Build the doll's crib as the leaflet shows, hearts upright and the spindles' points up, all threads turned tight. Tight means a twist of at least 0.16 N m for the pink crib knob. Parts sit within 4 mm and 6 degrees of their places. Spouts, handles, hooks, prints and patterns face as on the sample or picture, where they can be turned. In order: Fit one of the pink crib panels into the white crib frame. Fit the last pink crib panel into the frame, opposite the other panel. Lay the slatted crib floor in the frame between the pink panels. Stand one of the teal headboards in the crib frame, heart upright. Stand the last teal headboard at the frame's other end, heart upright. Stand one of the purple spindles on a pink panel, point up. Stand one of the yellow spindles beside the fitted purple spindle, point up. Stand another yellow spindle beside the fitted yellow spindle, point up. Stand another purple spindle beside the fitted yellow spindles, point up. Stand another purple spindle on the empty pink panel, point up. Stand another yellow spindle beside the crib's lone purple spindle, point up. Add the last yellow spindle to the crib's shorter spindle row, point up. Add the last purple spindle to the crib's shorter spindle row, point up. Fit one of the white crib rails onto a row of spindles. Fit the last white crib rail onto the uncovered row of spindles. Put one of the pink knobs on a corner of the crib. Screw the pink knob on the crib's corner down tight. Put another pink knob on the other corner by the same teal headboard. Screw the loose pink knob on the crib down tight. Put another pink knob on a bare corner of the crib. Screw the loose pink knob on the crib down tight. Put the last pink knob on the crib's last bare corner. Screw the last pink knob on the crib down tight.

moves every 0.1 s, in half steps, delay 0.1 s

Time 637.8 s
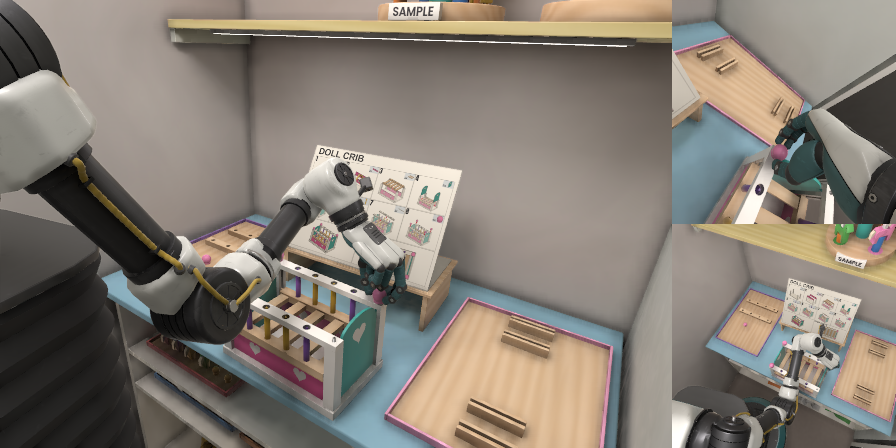C524 R523605416500600500590500456026t514526624i525566626m506567626r490542556l478542551e458580362

R500502497500388500500t500499500i500504500m500503500r500499501l500499501
R498500499500382500500r500497503l500499504
R499500502501382498500t501500500i499501500r500498506l500499503
R497500500503382500500l501499506
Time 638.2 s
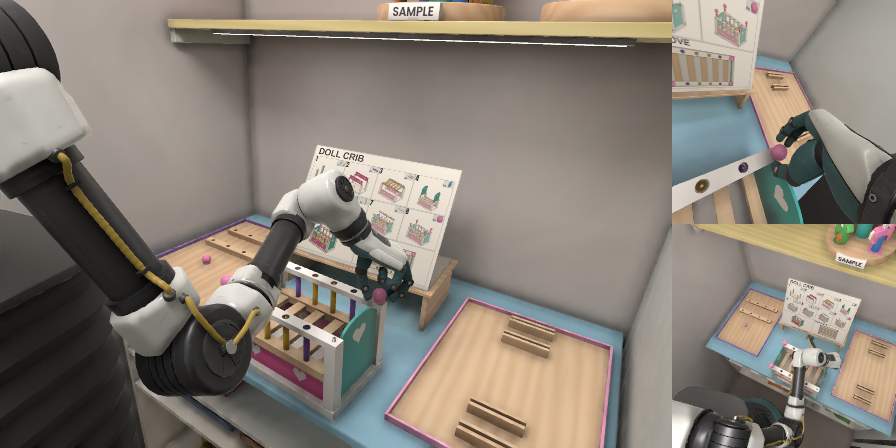C524 R524605415500600499595500531030t514524624i524569626m506569626r490540559l478540554e466579338

R497500500502380501500r500500503l501499504
R497498500502382501500r500500502l501499504
R497498503502396501500r500500502l500500502
R499500502502410501500r500500502
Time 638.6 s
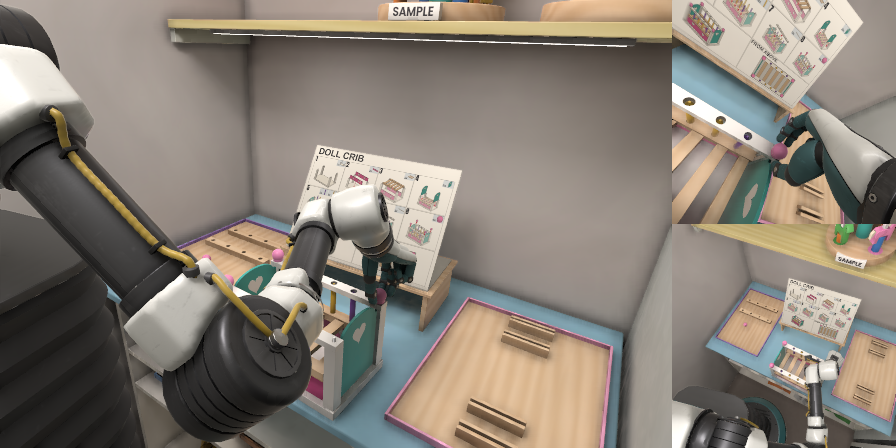C524 R523605415501600499546500589030t515524624i524569626m506570626r490540563l479539559e484559318

R499500502502416501500r500500502l500500501
R500500500502418501500r500500502
R502498501502422501500
R502500501502422501500
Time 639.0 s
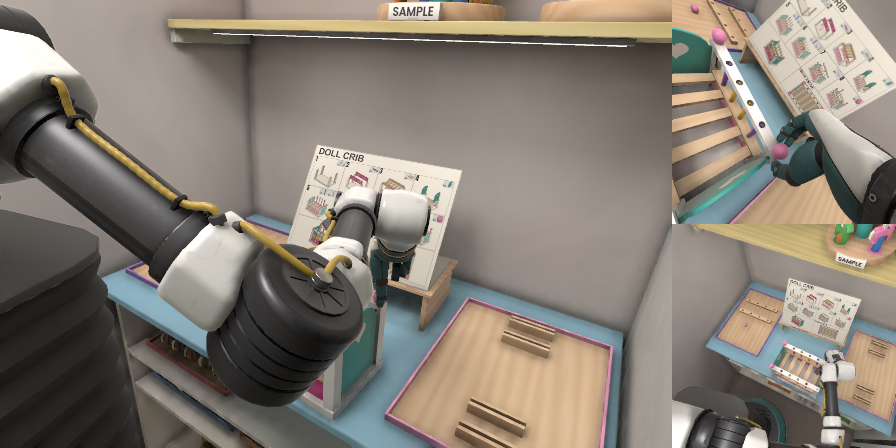C524 R523605415500600499493501600030t515524624i524569626m506570626r490540566l479539559e491550320

R500500503500414500500
R497500503500408500500
R497500503500398500500
R497500500500390500500
